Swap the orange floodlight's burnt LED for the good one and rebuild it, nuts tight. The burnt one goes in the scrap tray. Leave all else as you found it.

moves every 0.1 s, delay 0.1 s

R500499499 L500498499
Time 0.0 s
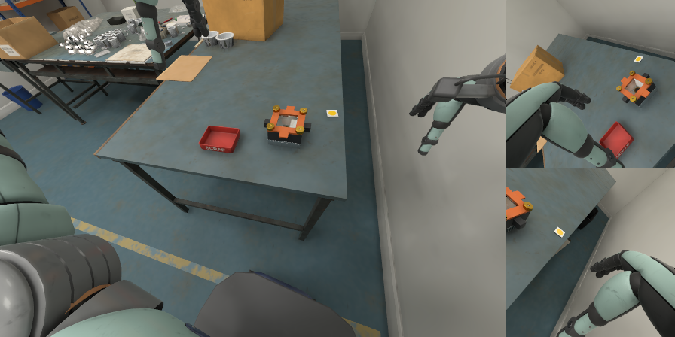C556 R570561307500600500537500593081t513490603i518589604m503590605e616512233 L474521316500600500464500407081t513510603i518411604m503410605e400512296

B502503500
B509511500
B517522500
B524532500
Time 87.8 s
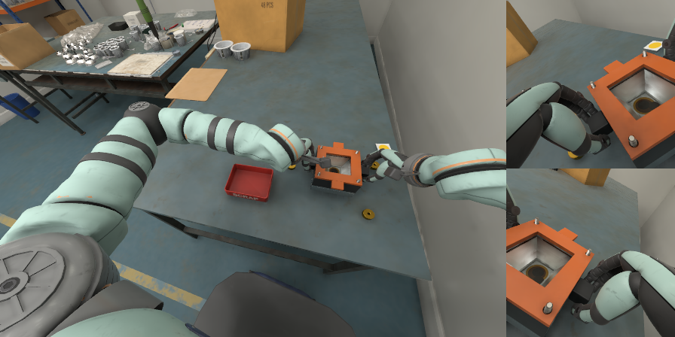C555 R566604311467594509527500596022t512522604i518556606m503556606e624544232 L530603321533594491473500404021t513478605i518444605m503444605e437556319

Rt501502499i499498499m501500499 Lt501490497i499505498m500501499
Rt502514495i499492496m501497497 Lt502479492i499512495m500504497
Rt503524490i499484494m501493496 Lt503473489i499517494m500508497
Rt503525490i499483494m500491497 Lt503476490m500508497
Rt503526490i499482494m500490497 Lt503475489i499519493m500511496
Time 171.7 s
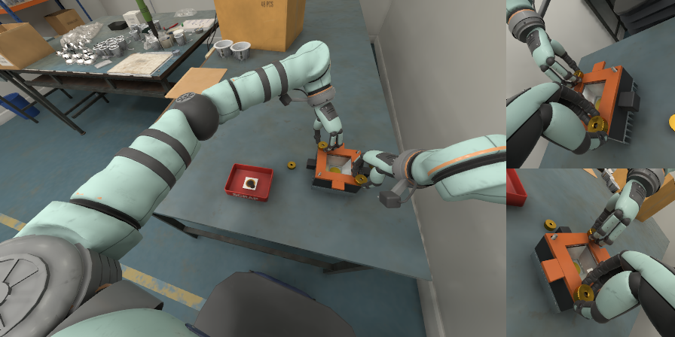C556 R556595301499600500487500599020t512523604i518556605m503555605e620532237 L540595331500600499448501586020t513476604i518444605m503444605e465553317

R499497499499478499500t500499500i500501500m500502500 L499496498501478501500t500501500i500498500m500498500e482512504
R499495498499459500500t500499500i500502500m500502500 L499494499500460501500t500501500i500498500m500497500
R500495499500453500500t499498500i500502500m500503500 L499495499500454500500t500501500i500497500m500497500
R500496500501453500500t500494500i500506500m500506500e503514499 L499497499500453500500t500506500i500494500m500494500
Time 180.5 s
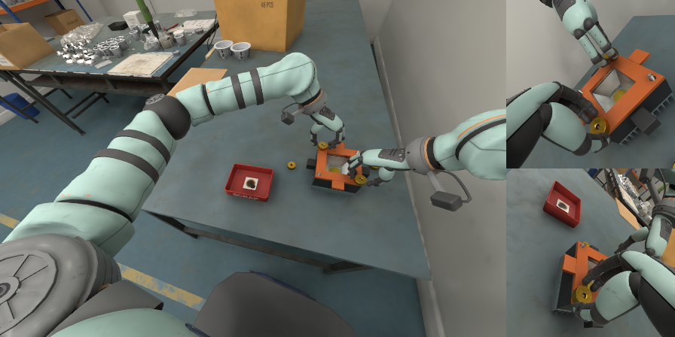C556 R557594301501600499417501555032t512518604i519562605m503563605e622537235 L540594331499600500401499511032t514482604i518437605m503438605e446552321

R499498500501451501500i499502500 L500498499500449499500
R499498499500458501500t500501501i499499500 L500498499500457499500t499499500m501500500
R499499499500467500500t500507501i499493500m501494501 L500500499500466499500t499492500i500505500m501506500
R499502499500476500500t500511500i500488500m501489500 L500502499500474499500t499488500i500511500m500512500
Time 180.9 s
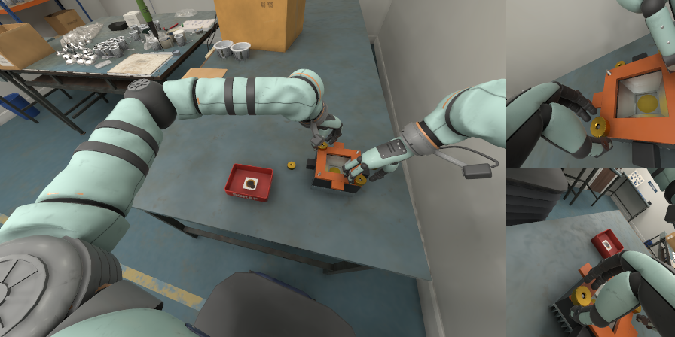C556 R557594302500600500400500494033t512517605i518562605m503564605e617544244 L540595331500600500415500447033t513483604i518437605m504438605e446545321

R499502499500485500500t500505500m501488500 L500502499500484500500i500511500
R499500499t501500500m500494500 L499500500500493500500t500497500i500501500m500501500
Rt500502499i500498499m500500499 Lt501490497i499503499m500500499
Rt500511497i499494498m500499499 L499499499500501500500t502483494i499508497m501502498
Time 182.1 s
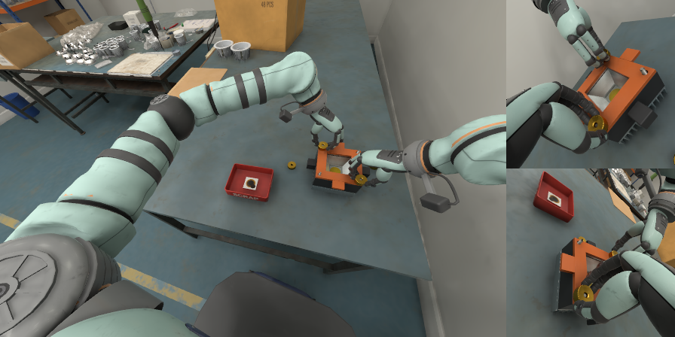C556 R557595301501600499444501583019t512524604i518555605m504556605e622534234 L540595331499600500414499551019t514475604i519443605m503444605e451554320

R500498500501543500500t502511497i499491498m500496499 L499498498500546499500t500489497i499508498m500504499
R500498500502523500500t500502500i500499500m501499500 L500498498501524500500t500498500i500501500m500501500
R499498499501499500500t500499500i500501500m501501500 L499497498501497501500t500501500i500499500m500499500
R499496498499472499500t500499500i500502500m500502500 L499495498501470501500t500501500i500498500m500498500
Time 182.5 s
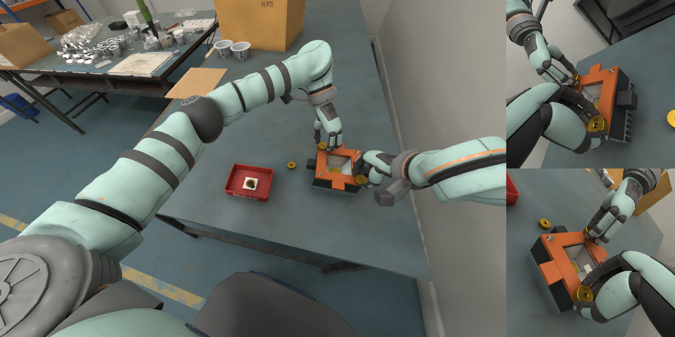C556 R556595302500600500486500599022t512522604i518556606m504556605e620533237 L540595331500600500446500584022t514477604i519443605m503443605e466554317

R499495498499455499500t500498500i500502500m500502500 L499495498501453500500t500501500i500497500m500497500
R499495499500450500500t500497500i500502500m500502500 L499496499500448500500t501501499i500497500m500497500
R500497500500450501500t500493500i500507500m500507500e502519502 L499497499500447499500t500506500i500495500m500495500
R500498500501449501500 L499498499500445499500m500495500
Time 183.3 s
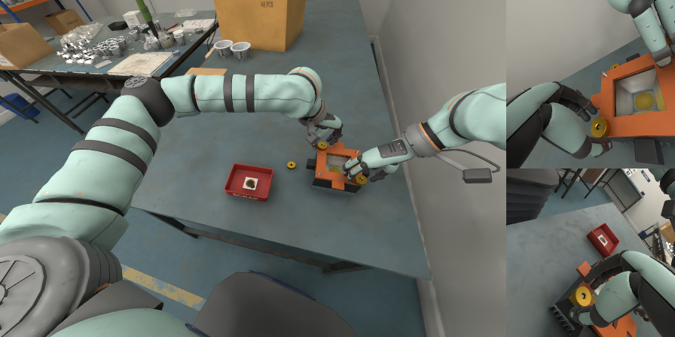C556 R556594301500600500400500500036t512515604i518563605m503564605e618544242 L540594331499600500412500453035t513484604i518436605m503437605e445543321

R499503499500479500500t501512500i500488500m500488500 L500502499500478499500t500489500i500511500m500512500
R500501499500489500500t500505499i499498499m500498499 L499501499500488500500t500499500i500502500m501500500
R499499499500497499500t501509497i499497498m500500498 L499499499500496500500t501495498i500501499m501499499
Rt501517494i499493497m500499498 Lt502487496i499505498m501500498
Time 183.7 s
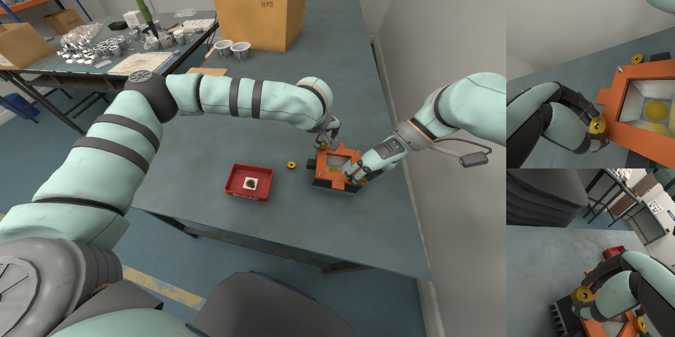C556 R557595301500600500402500480023t513522604i518556605m503557605e615546246 L540595331500600500424500436024t512479604i518442605m504442605e448542321

R499499499500504500500t501518494i500491497m500496498 L499499499500504500500t502481494i499510497m500504498
R498499499500524500500t501517495i500489497m500495499 L499499499499525500500t502483495
R498499499500544499500m500495499 L499499499499546501500t502483495i500512497m500505499
R499498499500552499500e514482474 L499498499500554500500m500505499
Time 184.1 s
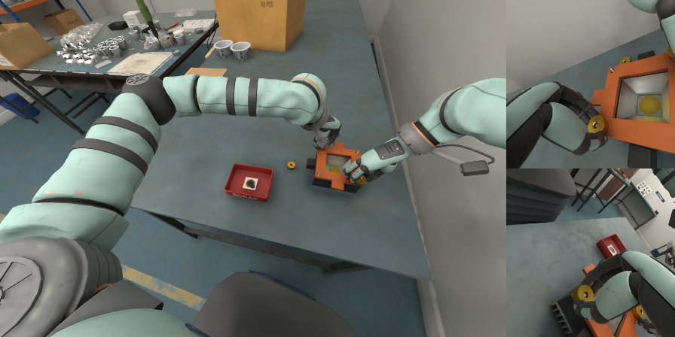C556 R556595301501600499401501515020t513524604i518555604m503556604e619544240 L540595330499600499406498467020t512475603i517442605m503443604e444545321

R499499500501552500500t502517495 L499499500500555499500
R499499500501550500500 L499499500500554499500
R500499499500550500500 L499499499500553499500
R499499499500550500500 L499499498500553499500
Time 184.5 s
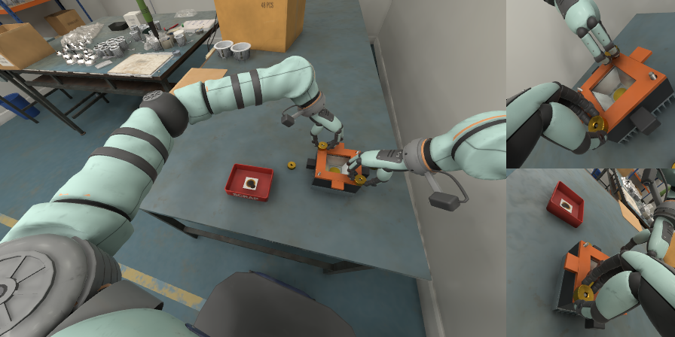C555 R556595301501600499441501581019t512525604i519556605m503557604e622534234 L540596331499600500412500547019t513475604i518443605m503443604e452554320

R499499500501551500500t502515495 L499499498500554500500t501485495i499511497
R500498501502538501500t501507498i499495499m500497499 L500498498501540500500t501493498i499505499m500503499
R500498501501517500500t501500500i500501500m500499500 L500498498501517500500t501500500i500499500m501500500
Rt500499500m500501500 Lt500501500i500498500m500498500
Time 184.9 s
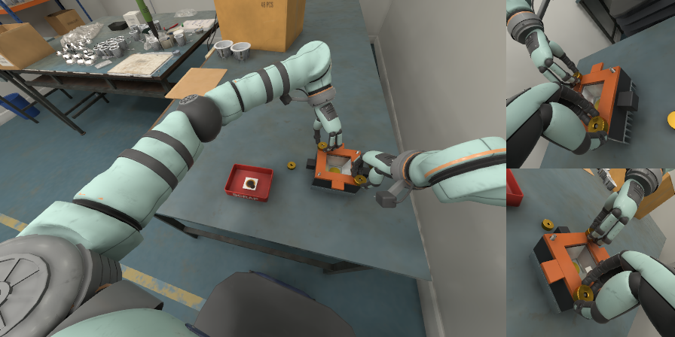C556 R556595302500600500490500599021t512523604i518556605m503556604e619533238 L540595331501600499451501587021t514477604i518443605m503444604e468554316

Rt500499500i500502500m500502500 Li500498500m500497500
Rt500499500i500502500m500503500 Lt499501500i500497500m500497500
Rt500498500i500504500m500504500 Lt499502500i500496500m500496500
Rt501493500i500506500m500505500 Lt499507500i500495500m500495500
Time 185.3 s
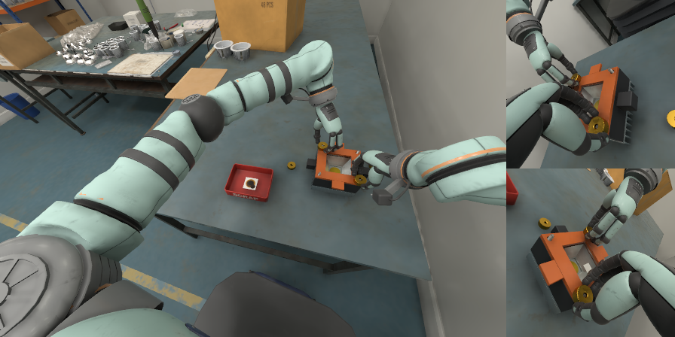C556 R556595302500600500490500600026t512521604i519559605m503559604e619533238 L540595331500600500451500587026t513479604i518440605m503440604e468553316

Rt501493500 Lt499508500
Rt501495500i499503500 Lt500505500m500497500
R499498499500494500500m500502501 L498498498500494500500m500499500
R499497498500474500500 L499496498500474500500m500499501
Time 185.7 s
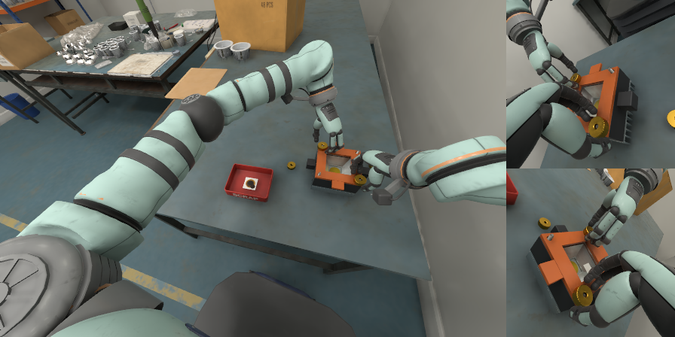C556 R556595302500600500489500599036t513515604i518564605m503563604e619533238 L540595331500600500449500586036t512485604i518436605m503436604e468553316

R500496497499457500500 L499495499500457500500
R500495499500452500500 L498496499500452500500
R500496501501451501500e503515499 L499497499500451499500
R501498500501450501500e499525509 L500498499500449499500
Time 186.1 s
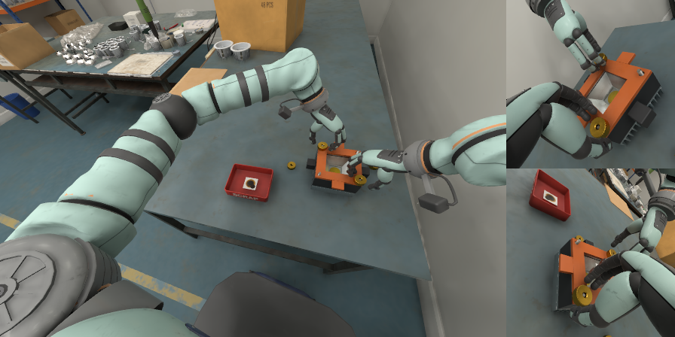C555 R557594301501600499426501568037t513515604i518564605m503564605e622536234 L540594331499600500405499531037t513485604i518436605m503436605e449552320

R500499499500447501500 L500499499500447499500e483481502
R499499499500448501500 L500498498500449499500
R499498499500454501500 L500497498500455499500
R499499499500463500500t500505501i500496501m501495500 L500499500500463499500t500495500i500504500m500505500
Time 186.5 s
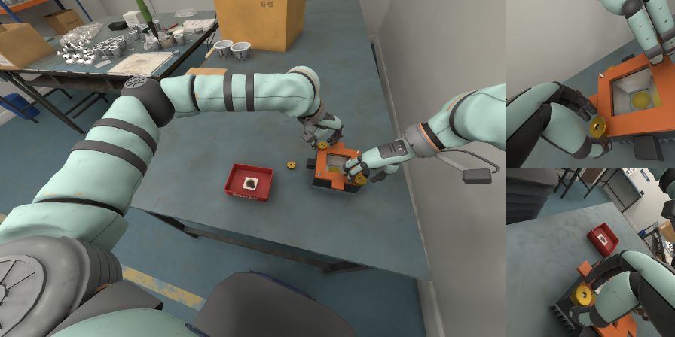C556 R557594301500600500400500498037t513515604i518564605m503564605e618544243 L540594330499600500410499457037t513485604i518436605m503436605e445543321

R499502499501472500500t500510501i500491501m501489500 L500501500500473499500t500490500i500510500m500511500
R499503499501482500500t500512500i500489500m500488500 L499502499500482500500t500489501i500511501m500512500
R499501499500492499500t500504499i500497499m500498499 L500500499500491500500t500499500i500501500m500501499
Rt500506498i500497499m500499499 Lt501496499i499502499m501500499
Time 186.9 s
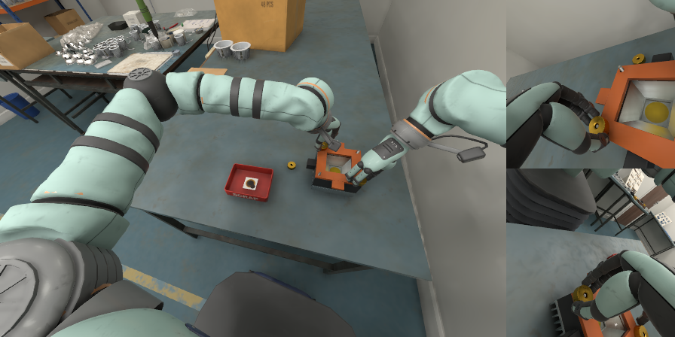C556 R557595301499600500405500468022t513522605i518556606m503556606e614546248 L540595331500600500426500433022t512479605i518443606m503444606e448541320

Lt501495498
Rt500505499m500497499 L499499499t501493498i500505499m500503499
Rt500504499 Lt501494499
R499498499500510500500 L499499499500509500500
R499498499500529500500 L499499499500529500500
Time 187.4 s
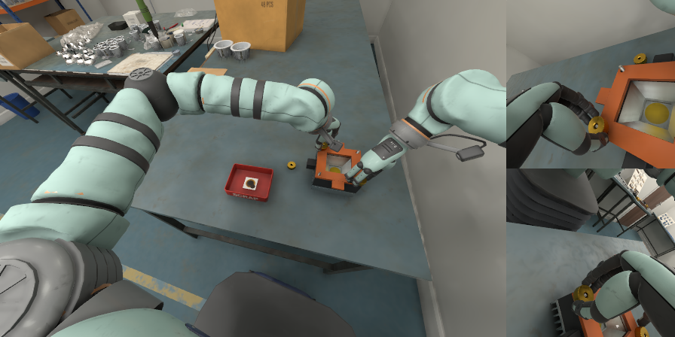C556 R557595301500600500404500471022t513522604i518556605m503556605e615546247 L540595330500600500425500434022t513478604i518443605m503444605e448542320

R499499499500542500500e517491475 L499499498500543500500
R499499499500547500500 L499498499500547500500t499495499
R500498499500547500500t502505499m500498500 L499498500500546500500
R500498499500543500500t502506499i499496499 L499498500500543499500
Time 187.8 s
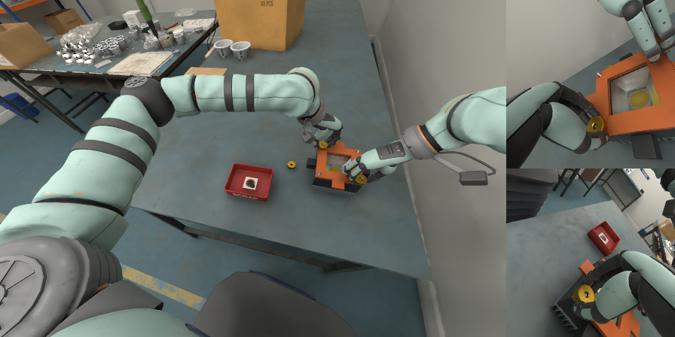C556 R556595301501600499406501533022t512522604i518557605m503556605e621540236 L540595330499600500400499491021t514477604i518443605m503444605e445547321

R499498499501538500500 L499498499500539499500
R499498500501534500500m500496499 L499499499500535499500
R499498500500525501500t501504499m500497499 L499499499501526499500
R500498500500512501500t502503500i500497499 L499499499501513500500t496495499m501503500
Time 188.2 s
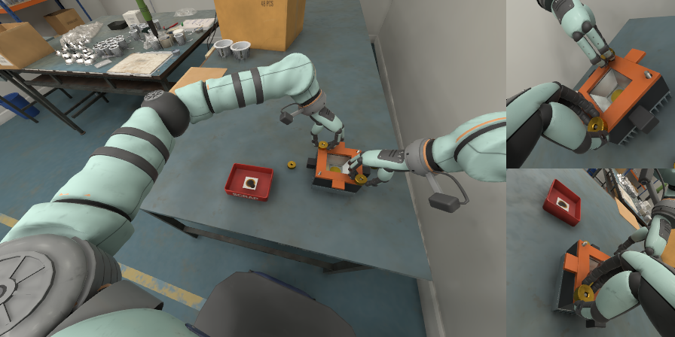C556 R556595301500600500437500578021t512523604i518556605m503557606e622534233 L540595330500600499411501545020t515477604i518444605m503444605e452553320

hold
R500498499500501499500t503505499
Rt502506499i499496499
hold
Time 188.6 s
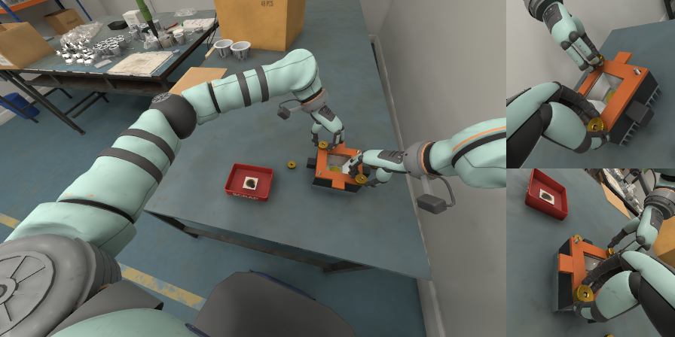C556 R556595301500600500442500582022t512523604i518557605m503556605e622534233 L540595330500600500414500551020t515477604i518444605m503443605e453553320

Rt503511497i499492498m501495498 Lt495490497i499506498m500505498
Rt503520493i499486496m501492497 Lt496481493i499511496m501508497
R500499499500506500500t504525490i499482494m501490496 L500499499500506500500t497476490i499515495m501510496
R499499499500517500500 L499498500500517500500
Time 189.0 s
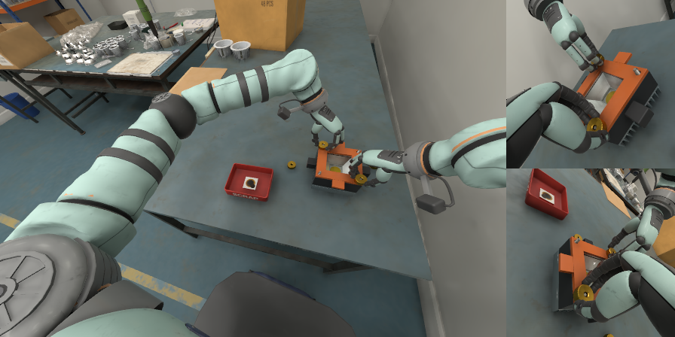C556 R556595301500600500445500584019t512524604i518556605m504556605e622534233 L540595330500600500416500554018t514475604i518446604m503444605e454553320

R499499499500524500500i499482494m500489496 L499498500500524500500t498476491m501512496
R500499499500527500500t505522492i498484495m500490497 L500498499500527500500t498477491i499514495
R500499500500523500500t505523491i498483494m500490496 L500498499500522500500
Rt506524491m501489496 L499499499501511500500
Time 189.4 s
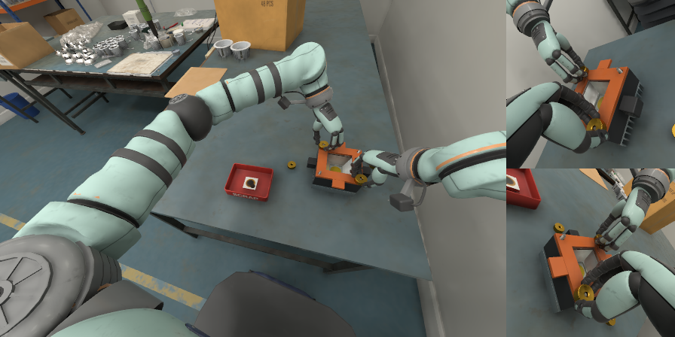C556 R556595301500600500475500597019t511524604i519556605m503556605e621534235 L540595330500600499438501578016t514474604i518448604m504443606e461554318

R499499499500503500500 L499498499t498486495i500502500
Lt498487495i500497501
Lt503491496i500504499m499508497
L499499499500500500500t504490496i499509497m499504499
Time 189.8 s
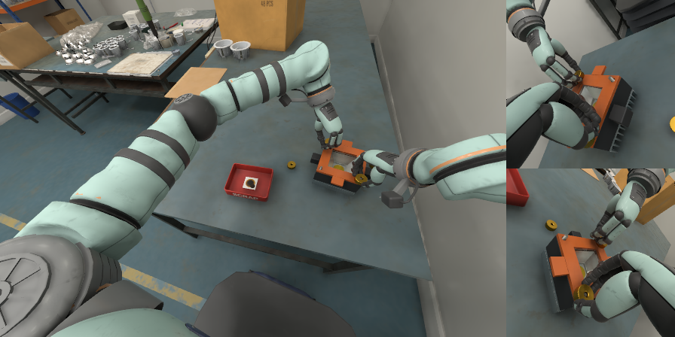C556 R556595302500600500481500598019t513524604i518556605m504556605e620534236 L540595330500600500443500582000t511461599i517453603m504452603e464554317

L499497499t504492497i499509497
L498490499t502501501i500501500m500498501
L498484499500498500500t502516505i501489502m500490502
L498486498500491500500t502525505i501482502m500484502
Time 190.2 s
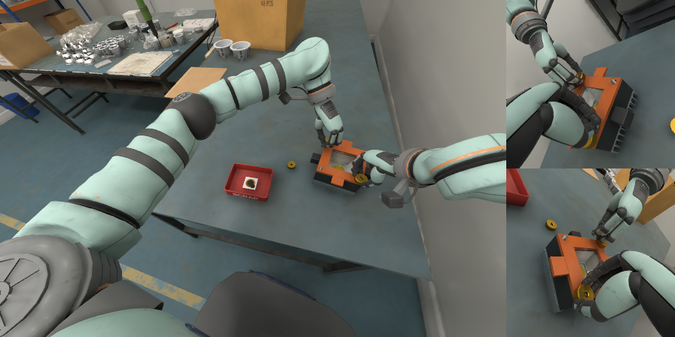C556 R556595302500600500481500598019t513524604i518556605m504556605e620534236 L539593330500600500442500582000t511460600i517454603m503452603e464553318

L498492498500484500500t501523504i500483502m500486501
L499494499500482500500i500490501
L500494500499482500500
L501495500499483500500e490495502
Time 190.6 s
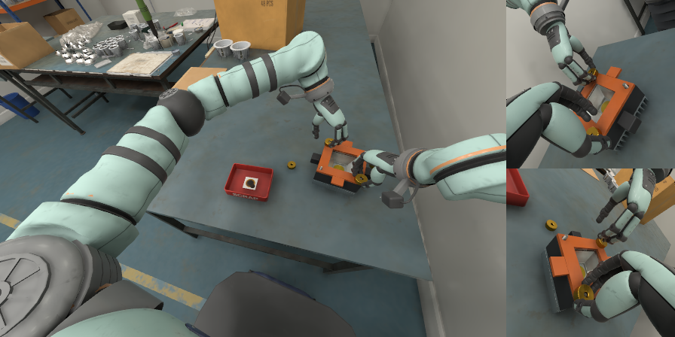C556 R556595301500600500481500598019t513524604i518556605m504556605e620534236 L540589330500600500423500564035t513484605i518436605m503436605e456551319

L502496500500483500500
L503496501500482500500
L503497501500482500500
L503497501500482499500
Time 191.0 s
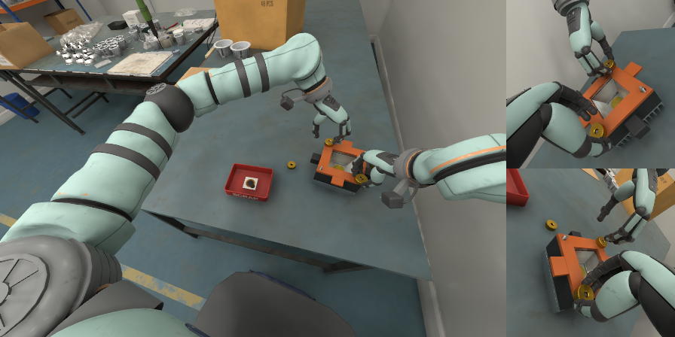C556 R556595302500600500481500598019t513524604i518556605m504556605e620534236 L541588331499600499410500543036t513485605i518436605m503436605e453549320

L504497501500482499500
L504498501500483500500
L503498501500483500500
L503497500500482500500
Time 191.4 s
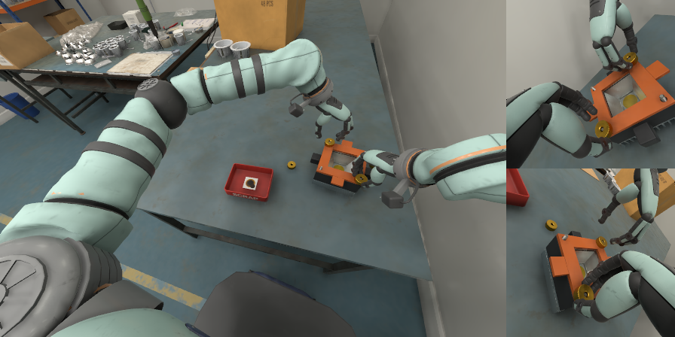C556 R556595301500600500481500598019t513524604i518556605m504556605e620534236 L543588332500600499401500517036t513485605i518436605m504436605e450546320

L503498500500482500500
L504498501501482500500
L504497501501482500500
L503497501500482500500
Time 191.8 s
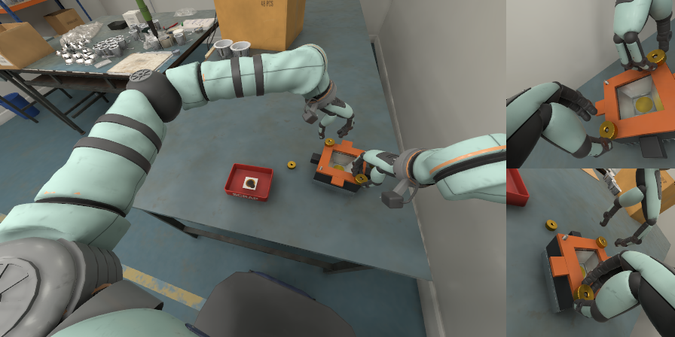C556 R556595301500600500481500598019t513524604i518556605m504556605e620534236 L545588333500600500401500489036t513485605i518436605m504436605e449542320

L503498500500484500500
L502498500500491499500
L500498499e502497499
L499498499500500500500e502498499
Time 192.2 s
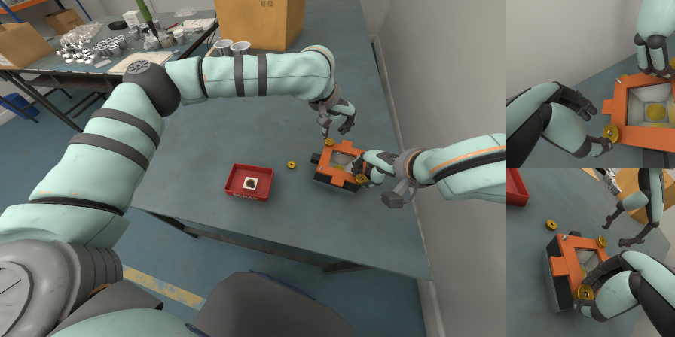C556 R556595302500600500481500598019t513524604i518556605m504556605e620534236 L546588333500600499404500471036t513485605i518436605m504436605e450538320

hold
hold
L497507498
L496516498
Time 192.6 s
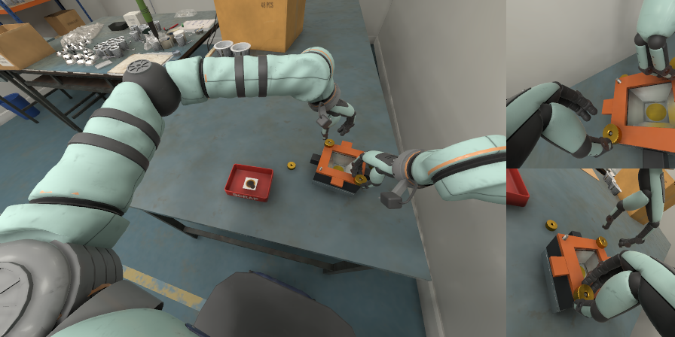C555 R556596302500600500481500598019t513524604i518556605m504556605e620534237 L546590333500600499404500471036t513485605i518436605m504436605e450539320

L497516498
L498512499
L499506499
hold
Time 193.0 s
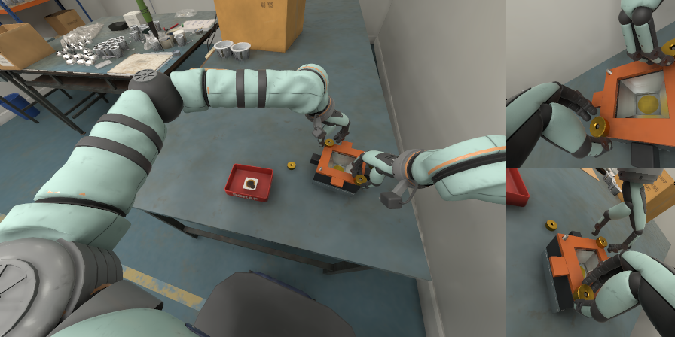C556 R556596302500600500481500598019t513524604i518556605m504556605e620534237 L545596333500600499404500471036t513485605i518436605m504436605e450542320

hold
Lt500496500i500503500m500502500
Lt500490500i500509500m500508500
Lt500488500i500512500m500512500
Lt500495500i500506500
Lt500501500i500501500m500505500
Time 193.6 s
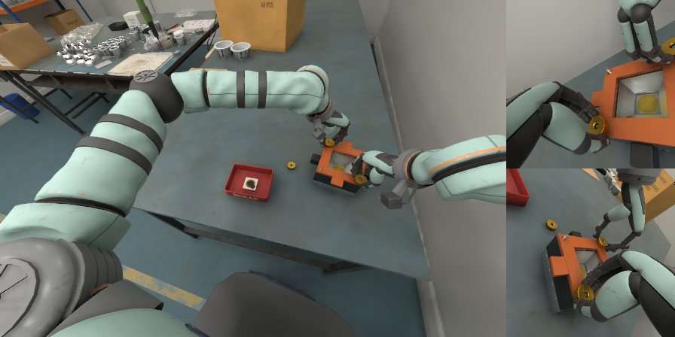C555 R556596302500600500481500598019t513524604i518556605m504556605e620534237 L545596333500600499404500471023t513478605i518443606m504442605e450542320

Lt501492498i500507498m500501499
Lt501483495i499512496m500503498
Lt502479493i499514495m500504497
L498499499500499500500t501484495i499511496m500504498
L496498498500498500500i500511497
L494498497500496500500
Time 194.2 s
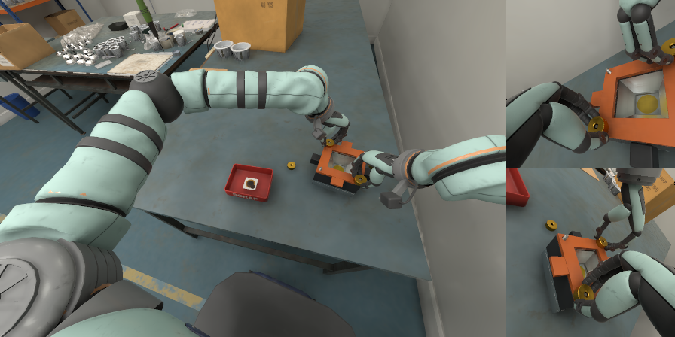C555 R556596302500600500481500598019t513524604i518556605m504556605e620534237 L545596333500600499405500470020t513476604i517444605m503444605e449542320

L493498497500494500500t501484495i500514496m501506498
L491498496500493500500t501483494i499515495
L491498495500493500500t501482494i499516495m501507498
L491498495500493500500t501481493i498517494
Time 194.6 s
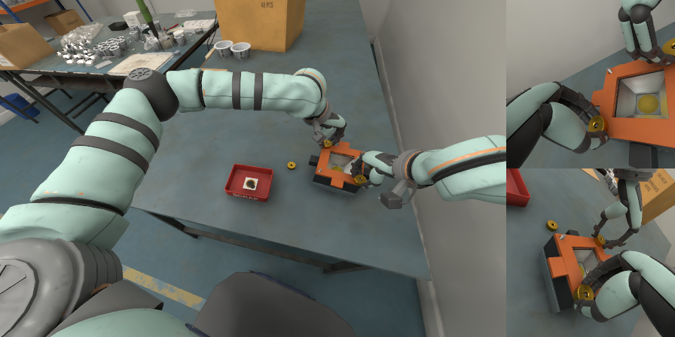C555 R556596302500600500480500598019t512524604i518556605m504556605e620534237 L542596332500600499408500461020t513476604i518444606m504444605e447541321

Rt506525490i498482493 L492498496500493500500
L494498496500495501500
L496498498500497501500
L498498499500499500500
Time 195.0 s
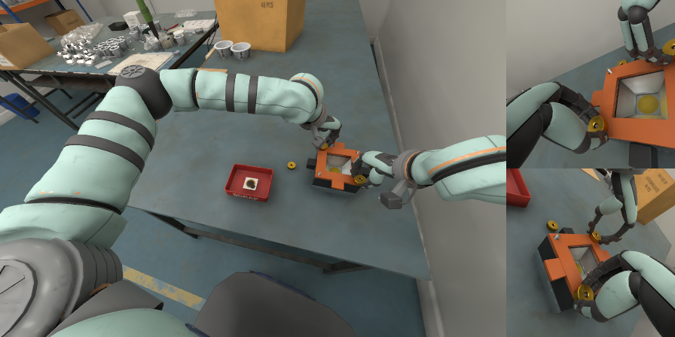C555 R556596302500600500480500598019t512524604i517556605m504556605e620534237 L540596331500600499411500454020t513476604i517444605m504444605e446540321

hold
hold
R500498499500504500500
R500498499500507500500
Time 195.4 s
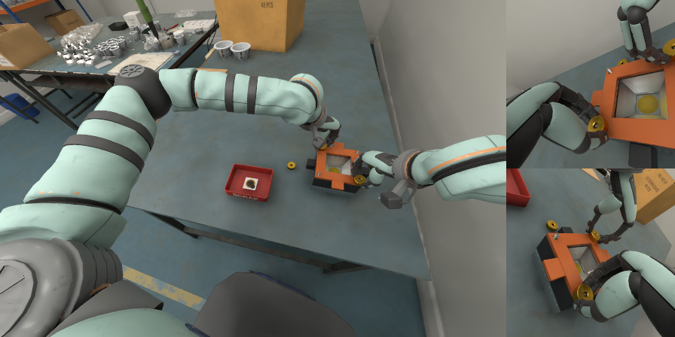C555 R556596302499600500482500598019t513524604i516556605m504555605e620534237 L540596331500600499412500453020t513476604i517444605m504443605e445540321

R500499499500508499500
R500498499501508499500
R499498499501506500500
hold
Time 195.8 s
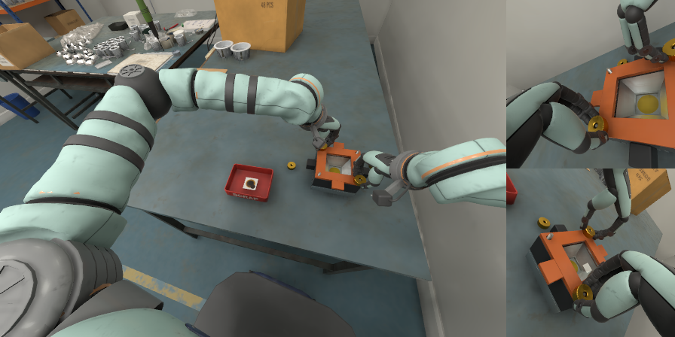C555 R556596302500600501492499600019t513524604i516556605m504555605e619534238 L540596331500600499412500453020t513476604i517444605m504443605e445540320

hold
R500499499500500500500t505519493i500486495m500493497 Lt500485496i500513497m500506498
Rt502507498i500495499m500497499 Lt500495499i500504499m500502499
Rt500499500i500501500m500501500 Lt500501500i500499500m500499500
R500499499499501500500t500499500i500501500m500501500 Lt500501500i499499500m500499500
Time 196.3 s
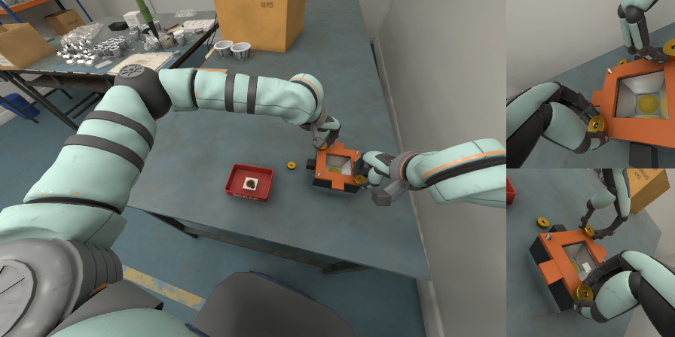C555 R556596302500600500492500600022t512523604i517557605m504556605e619534238 L540596331500600499412500453022t513477604i518442606m504443605e445540321

Rt500498500i500502500m500502500 Lt500502500i499499500m500498500
R499497499500500500500t500498500i499502500m500502500 L498497499t500502500i500498500m500498500
R501487501501497500500t500494500i500505500m500506500 L493487498t500506500i500495500m500494500
R505477505500492500500t500493500i500507500m500506500 L486479497500501500500t500507500i500494499m500494500
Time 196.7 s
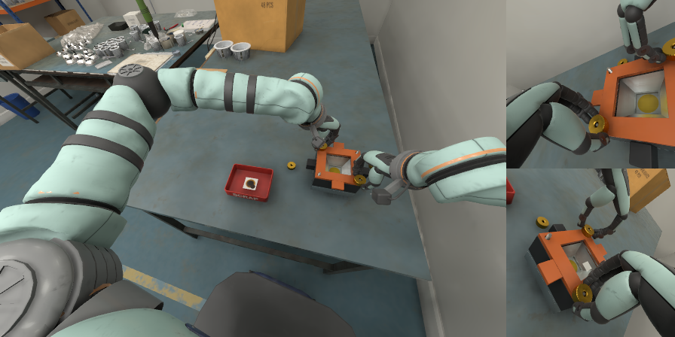C556 R557594302500600500491500600027t512520604i516560605m504559605e619533237 L538594330500600499412500453028t513479604i517438606m504439605e444538320

R516482513500485499500i501504500m499505500 L471490494i500496499
R526492522500478499500 L458507492500501500500i500499499m500499500
R531498527500475500500 L460523494500502500500
R532502528500474500500 L470532496
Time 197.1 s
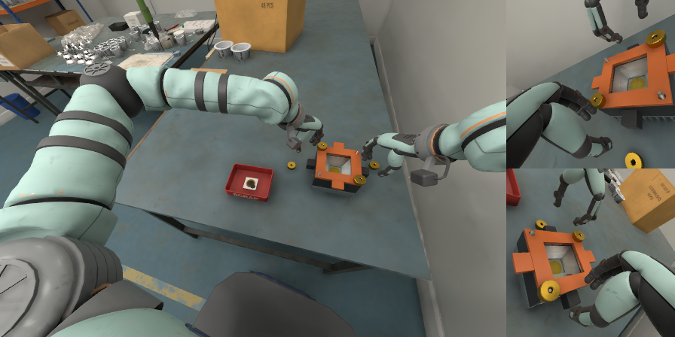C555 R567589311500600499462501592037t512515604i517565605m504564605e622532233 L524596328501600500411501455037t513485604i517435605m504435605e430539319

R531509527501474500500 L483529497499501501500
R528515524501474500500 L493522498e498510500
R522523517501475500500 L498511498500501500500
R514529511501477500500 L499502498
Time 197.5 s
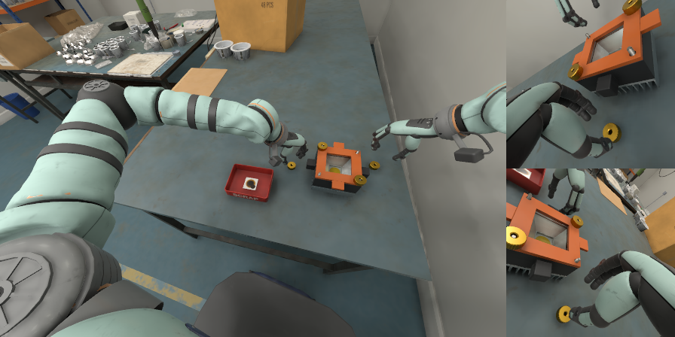C556 R579597322499600499429500571038t512514604i517565605m503564605e620543238 L519606327500600499410500456037t513485604i517436605m504436605e426544318

R507526505501482499500
R502519501501487499500
R500509499
R499502499
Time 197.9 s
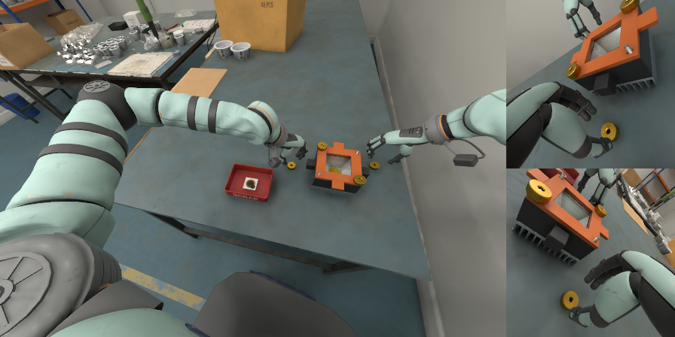C556 R582606323500600500417500555038t512514604i517565605m503564605e618551242 L519606327500600499410500456037t513485604i517436605m504436605e426544318

hold
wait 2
R499498499500499500500
hold
L500499500
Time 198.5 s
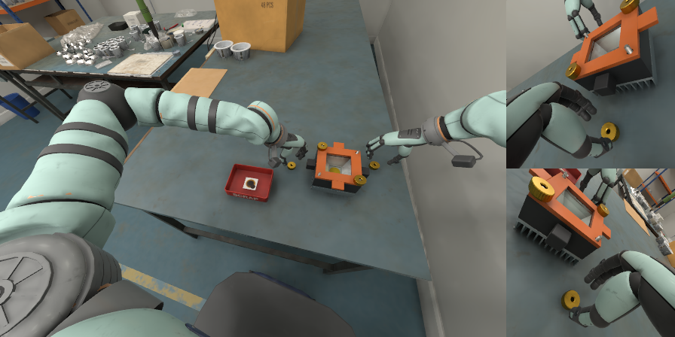C555 R581606323500600500416500555038t512514604i517565605m503564605e618551242 L519606327500600499410500456037t513485604i517436605m504436605e426544318

hold
hold
hold
R500507500 L500507499
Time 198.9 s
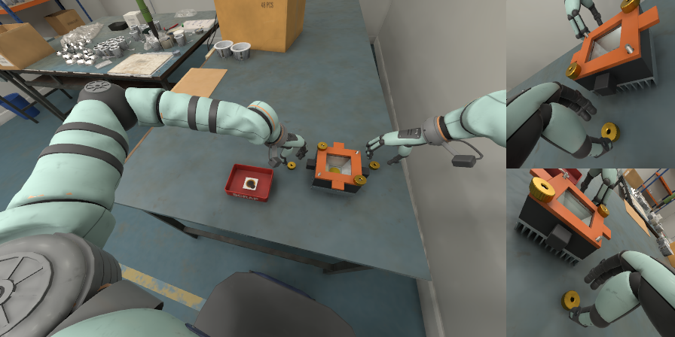C555 R581606323500600500416500555038t512514604i517565605m503564605e618551242 L519606327500600499410500456037t513485604i517436605m504436605e426544318

R500515500 L500515499
R500516500 L499516500
R499512499 L499512499
R499505499 L500505499
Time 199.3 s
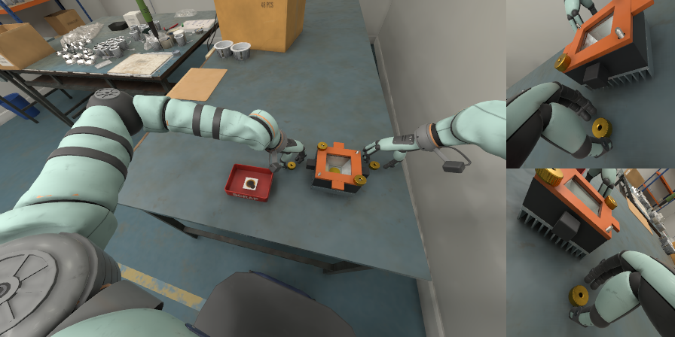C556 R581613324500600500416500555038t512514604i517565605m503564605e617555243 L519613327500600499410500457037t513485604i517436605m504436605e426548318

hold
L499499499
Rt500503500i500497500m500497500 Lt500497500i500502500m500503500
Rt500509500i500491500m500491500 Lt500492500i500507500m500509500
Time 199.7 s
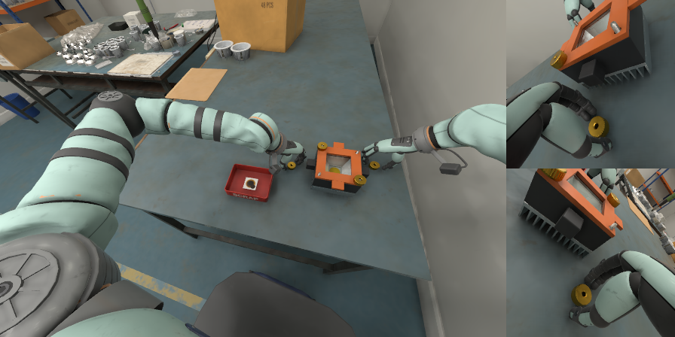C555 R582613324500600500416500555038t512514604i517565605m503564605e617555243 L519614328500600499410500457037t513485604i517436605m504436605e427549318

Rt500512500i500488500m500488500 L500498499t500488500i500511500m500512500
Rt501503500i500498500m500499500 Li500511500m500505500
Rt501506499i500496499m500499499 Lt500499500i500504500m500503500
Rt501510497i500494497m500499498 Lt500497499i500500499m500501499
